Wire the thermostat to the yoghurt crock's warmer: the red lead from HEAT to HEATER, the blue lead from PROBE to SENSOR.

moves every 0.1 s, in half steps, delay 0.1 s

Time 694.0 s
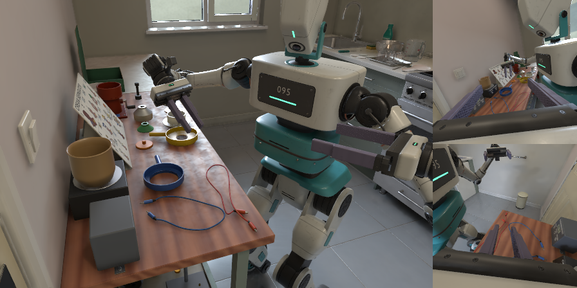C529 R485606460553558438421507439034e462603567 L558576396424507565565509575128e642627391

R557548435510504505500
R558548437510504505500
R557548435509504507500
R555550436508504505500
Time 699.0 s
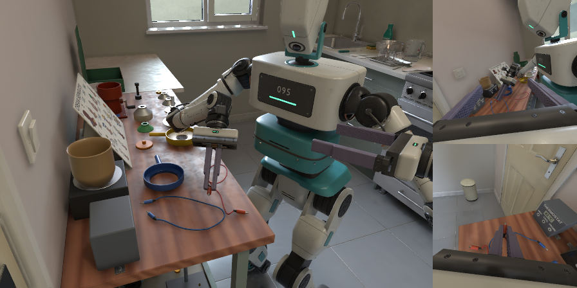C529 R493629418487565425401497515010e464623521 L558576396424507565565509575128e642627391

R407502551509548492500
R408506553511548491500e484478516
R411506554508548490500e472454526
R412508555507548491500e470448532
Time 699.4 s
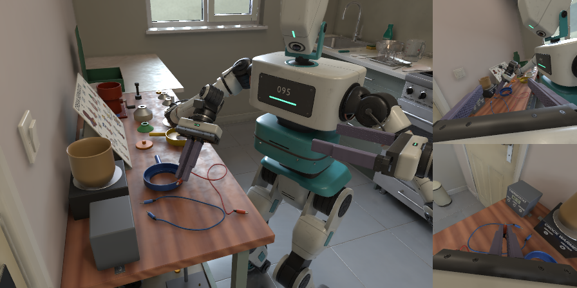C529 R472629429466571438413501550010e462620526 L558576396424507565565509575128e642627391

R416514558505546492500e476454538
R419526560502546496500e487472540
R426538563501544502500e494480544
R434548565500542507500e500492542
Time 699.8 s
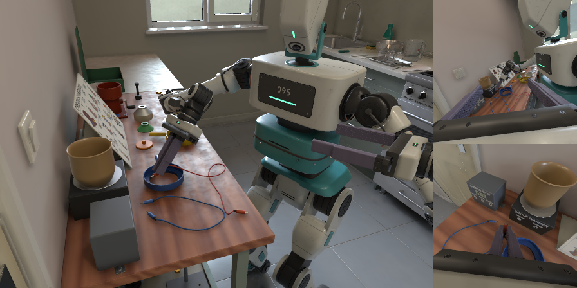C529 R453633442451575456436503577010e457611534 L558576396424507565565509575128e642627391

R443548560501538509500e503500536
R453544554500532507500e501494529
R465530540501522506500e500492519
R479518524500514504500
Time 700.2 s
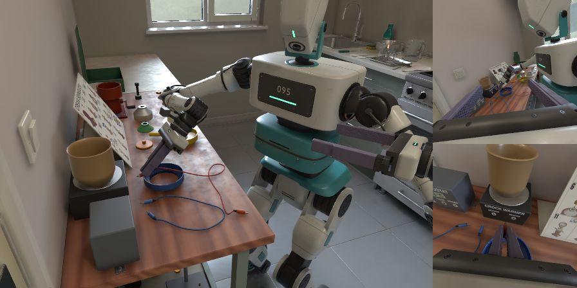C529 R440643455436572472461501592010e457609543 L558576396424507565565509575128e642627391

R490508511
hold
hold
R502500499
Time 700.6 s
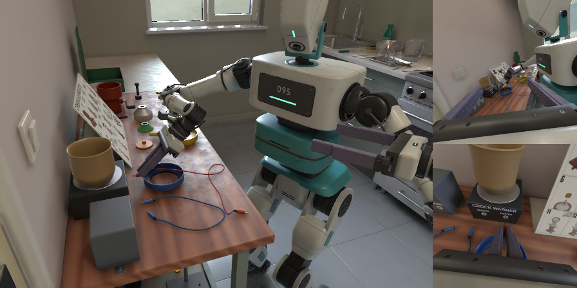C529 R437645459433571476467500594010e457609544 L558576396424507565565509575128e642627391

hold
hold
hold
R502500499
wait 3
R493500497
R487500494
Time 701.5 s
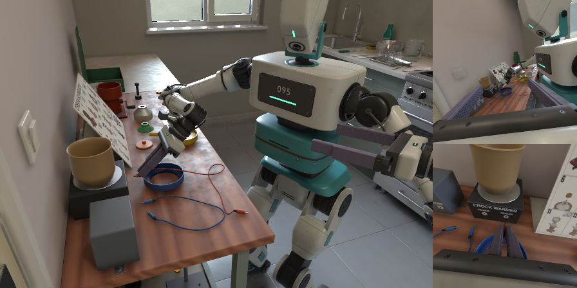C529 R437645458433571476467500594010e457609544 L558576396424507565565509575128e642627391

R481500492
R478500490
R481500492
R485500495
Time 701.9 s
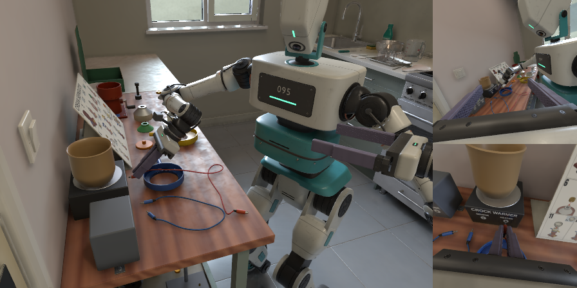C529 R433645457433571477467500594010e457609544 L558576396424507565565509575128e642627391

R486498497
R485498498
R476496496499502503500
R471496494497504507500
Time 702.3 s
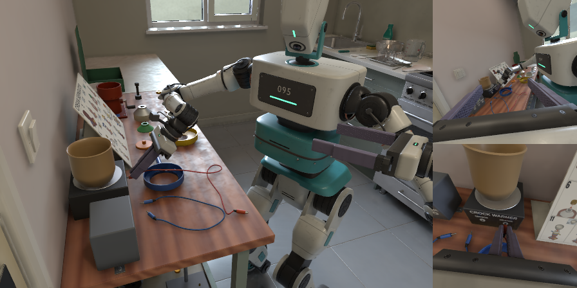C529 R431645456434571477467500594010e457609544 L558576396424507565565510575128e642627391

R465494493495504508500
R459492494495504508500
R459490494496504509500
R455490495496504512500
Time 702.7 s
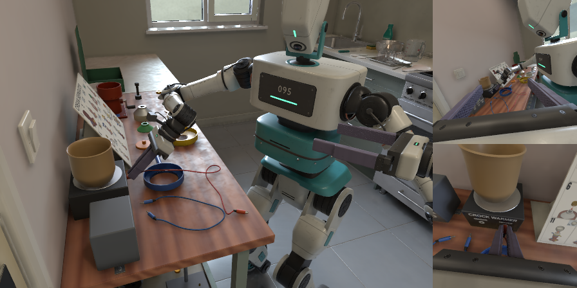C529 R430645456434571477468500595010e457609543 L559576396424506565565510575128e642627391

R454490493
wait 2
R466492495496504509500
R479494496497502507500
R492498498498500504500
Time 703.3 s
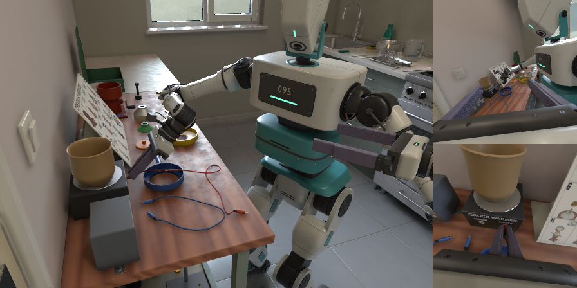C529 R430645456434572478468500595010e457609543 L559576396424507565565510575128e642627391

R504500500499498503500
R506500499
hold
hold
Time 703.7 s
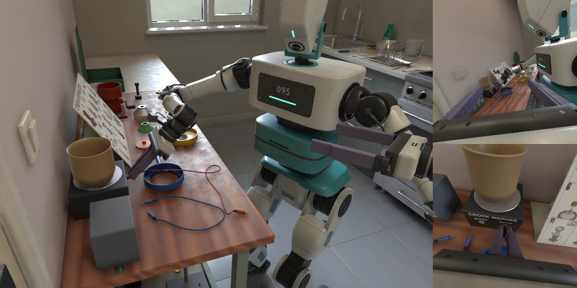C529 R430645456433571477467499595010e457609543 L558576396424507565565509575128e642627391

R503500498499498498512
R502500499
hold
R500500500
R504496502
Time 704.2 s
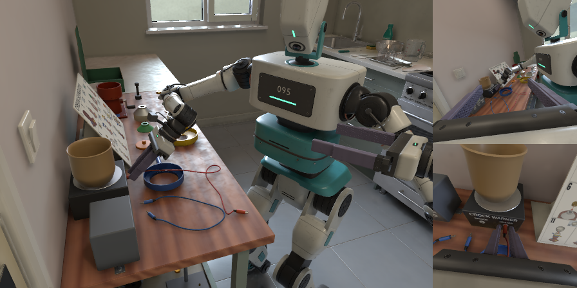C529 R430645456434571476467500594022e457609543 L558576396424507565565509575128e642627391

R511490503
R522482498501494502500
R533480489499484503500
R547482474499468505500
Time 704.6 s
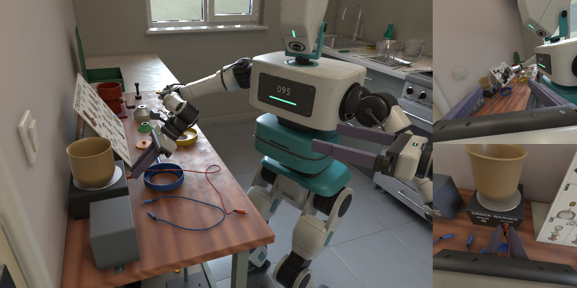C529 R433643456434571475465500594022e456608543 L558576396424507565565509575128e642627391

R558486460497454507500
R563488453497448507500
R565490449495446508500e499486526
R567490445493444509500
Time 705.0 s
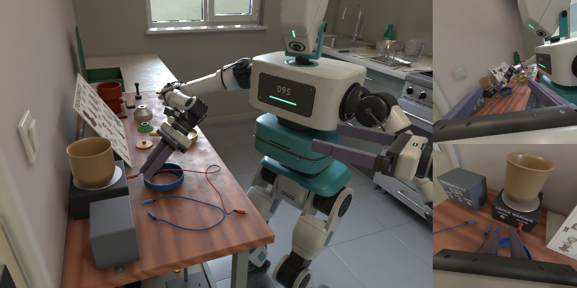C529 R445640448442567454438499578022e457607547 L558576396424507565565509575128e642627391

R570490449492442507500
R570494453493442504500
R570498460495442503500
R569502468498444501500
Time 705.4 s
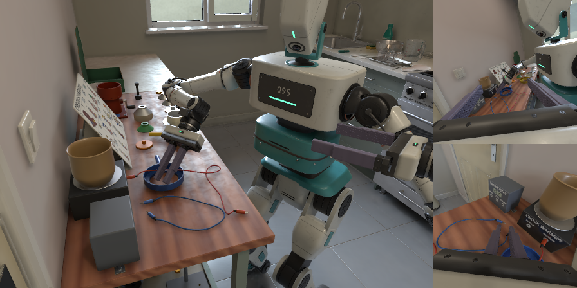C529 R460638437463562430411498545022e457605553 L558576396424507565565509575128e642627391

R566504474500444500500
R565508477500444500500e494474506
R567508479500444500500
R566508481500442500500
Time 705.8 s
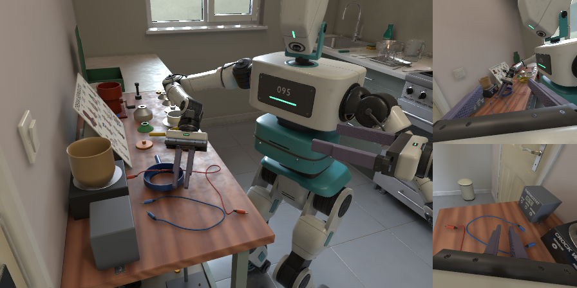C529 R475639430495561421400497504022e457600556 L558576396424507565565509575128e642627391

R565508484502442499500
R562506486503442501500
R563506488505438501507
R562506491508436502500
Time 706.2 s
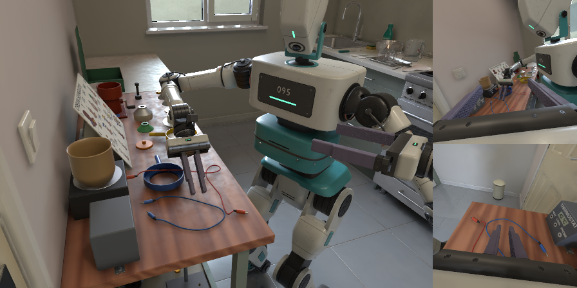C529 R489640427529562427408497462022e454598550 L558576396424507565565509575128e642627391

R560504494507436503510
R559502497505438504500
R556504496506438506500
R552506497506440506500
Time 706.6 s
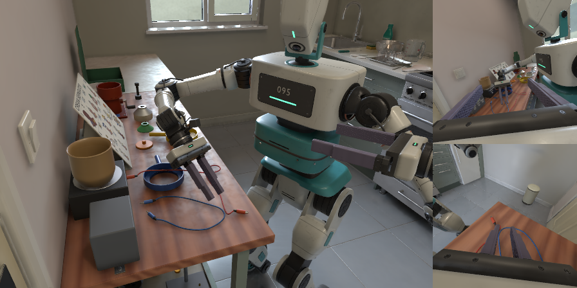C529 R502642425557566451436498423032e453600532 L558576396424507565565509575128e642627391

R546504498506444506500
R534504498503458505500
R521502499502474503500
R510502501501488502500
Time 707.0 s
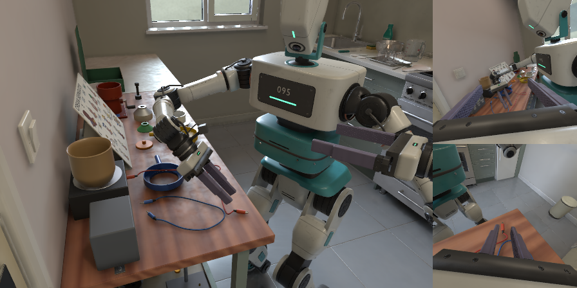C529 R512642424569570480472500404032e456601512 L558576396424507565565509575128e642627391

hold
hold
hold
hold
R506512499500498500497
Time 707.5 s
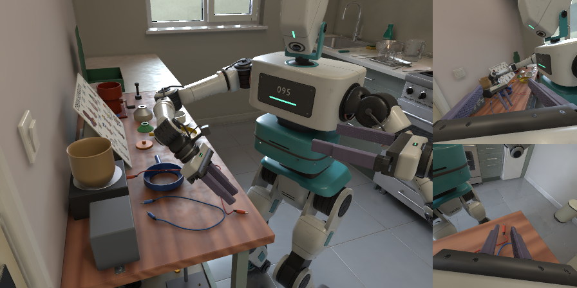C529 R513643424569570484477500403032e457600510 L558576396424507565565509575128e642627391

R512524497500494500494
R520534495500490500500
R523540496500490500500
R517536497500492500500
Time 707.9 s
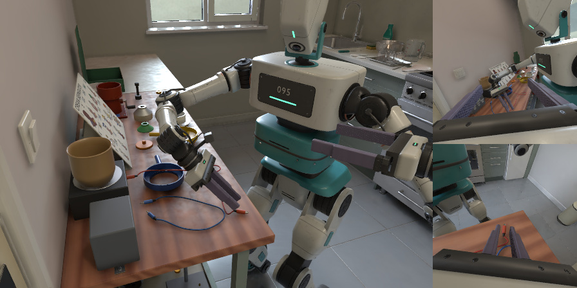C529 R516648424570570488482500402026e458603507 L558576396424507565565509575128e642627391

R509526499
R504516500
R502510499
R502506499
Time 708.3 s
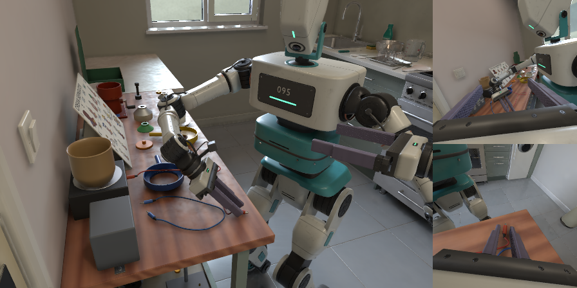C529 R518654423570570489485500401026e460606505 L558576396424507565565509575128e642627391

hold
hold
R500500500500500500474
hold
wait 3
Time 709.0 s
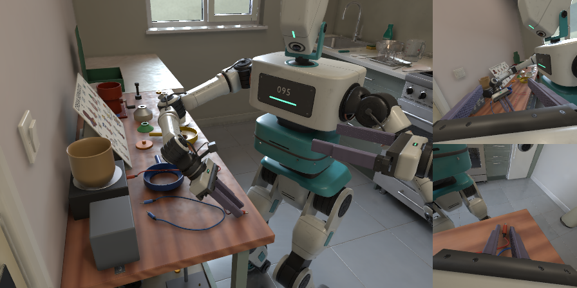C529 R518654423570570489485500401026e460606505 L558576396424507565565509575128e642627391

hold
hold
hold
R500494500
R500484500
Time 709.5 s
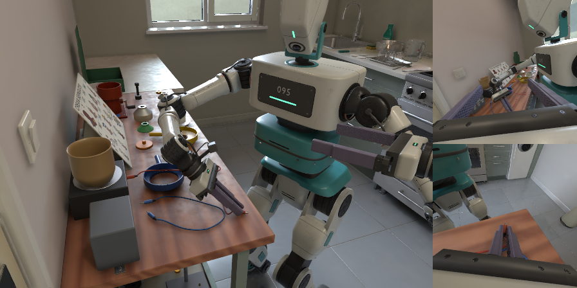C529 R518654423570570489485500401010e460606505 L558576396424507565565509575128e642627391

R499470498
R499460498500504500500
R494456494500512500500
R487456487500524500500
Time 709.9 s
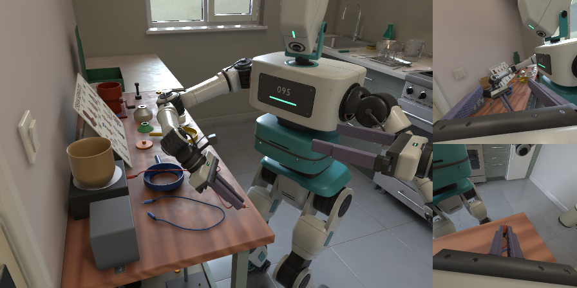C529 R518647423570571487482500402011e459603505 L558576396424507565565509575128e642627391

R477460477499538498500
R471466471499550498500
R466468467499558498500e481474549
R462470464499562498500
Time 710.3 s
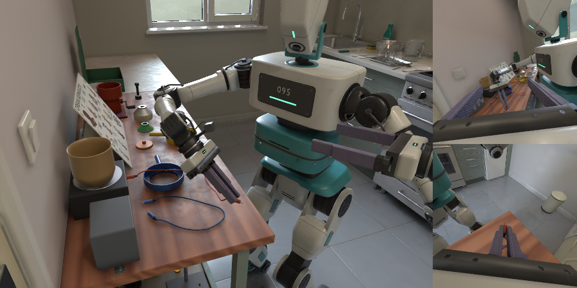C529 R513638418562570466452500412010e456600512 L558576396424507565565509575128e642627391

R459474466499562498500
R457478467499562498500
R457482467499562498500
R457490467496562498500
